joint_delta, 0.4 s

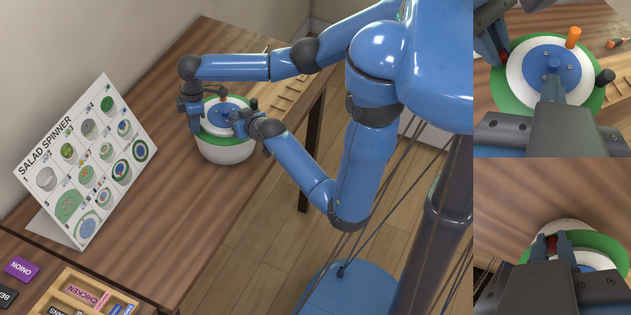R joints -24 47 38 0 -85 -20, 630 31 126, 0 0 -100, 70 -72 0, 19. L joints -29 -5 100 1 -36 -1, 532 -31 149, 75 -42 -51, -48 -87 0, 0. Torso joints 831. Base. Camera -127 1136 1458, 33 -59 -74, -87 -49 0

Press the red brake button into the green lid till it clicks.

R501500504500495499515 L500501491500496500501 B500500500
